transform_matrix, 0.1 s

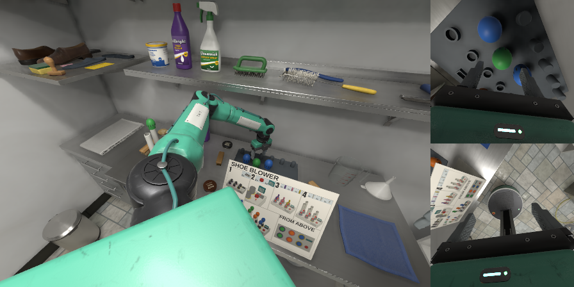R 500 -38 458, 0 0 -100, 0 -100 0, 110. L 606 563 104, 0 0 -100, 100 -4 0, 71. Base. Head 65 40. Camera 92 79 758, 32 69 -65, 91 -42 0
right matrix: 1.000 0.000 -0.002 0.500 0.000 -1.000 -0.002 -0.038 -0.002 0.002 -1.000 0.458; gripper: 0.110
left matrix: 0.037 0.999 -0.001 0.606 0.999 -0.037 0.000 0.563 0.000 -0.001 -1.000 0.104; gripper: 0.071
base: 0.000 0.000 0.000
head: 1.133 0.703

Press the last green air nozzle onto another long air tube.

right matrix: 1.000 0.000 -0.002 0.499 0.000 -1.000 -0.003 -0.038 -0.002 0.003 -1.000 0.458
left matrix: 0.037 0.999 -0.002 0.606 0.999 -0.037 0.000 0.562 0.000 -0.002 -1.000 0.082
